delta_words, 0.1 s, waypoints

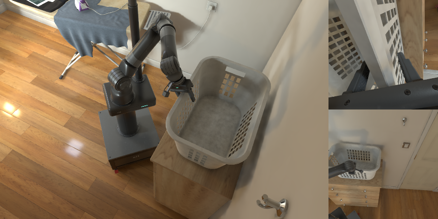R 147 928 696, 44 89 -14, -79 45 41, 60. Camera 2101, 3 83 56, 100 -3 0

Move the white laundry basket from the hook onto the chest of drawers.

R left 13 up 28 away 5 tipaway 0
